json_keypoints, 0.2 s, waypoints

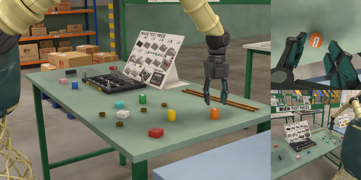R 723 -599 81, -1 0 -100, 76 -65 0, 49. Base. Camera -267 -1333 466, 61 75 -27, 77 -64 -3
{"arm": {"points": [724.0, -598.9, 201.1, 697.4, -576.8, 81.2, 749.4, -621.5, 81.0]}, "base": [0.0, 0.0, 0.000]}

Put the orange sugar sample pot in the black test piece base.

{"arm": {"points": [724.0, -597.8, 193.3, 697.4, -575.7, 73.4, 749.4, -620.4, 73.2]}, "base": [0.2, 0.0, 0.000]}
